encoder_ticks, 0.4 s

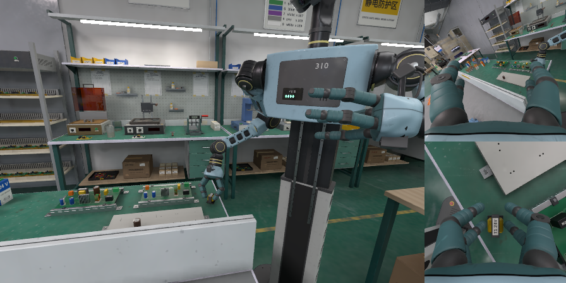R joints -52 -6 25 120 42 -53 31, 211 -318 43, 44 16 -89, 34 -94 0, 32, tips 19 -25 130, 19 23 130, -19 24 130, -19 -24 131. L joints 8 49 -8 119 128 -61 0, 403 101 453, 6 -100 -7, -90 -2 -43, 112, tips 19 66 131, 19 -66 131, -19 -66 131, -19 66 131. Torso joints 867. Base. Camera 826 175 500, -76 -60 -25, -62 78 2
1456,1983,2337,3409,2529,1446,2406,32,19,-25,130,19,23,130,-19,24,130,-19,-24,131,2141,2609,1952,3407,3501,1350,2047,112,19,66,131,19,-66,131,-19,-66,131,-19,66,131,867,0,0,2048

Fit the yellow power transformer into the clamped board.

1459,1983,2335,3403,2527,1450,2405,14,19,-16,129,19,10,127,-19,10,127,-19,-10,127,2141,2609,1952,3407,3501,1350,2047,112,19,66,131,19,-66,131,-19,-66,131,-19,66,131,867,0,0,2048
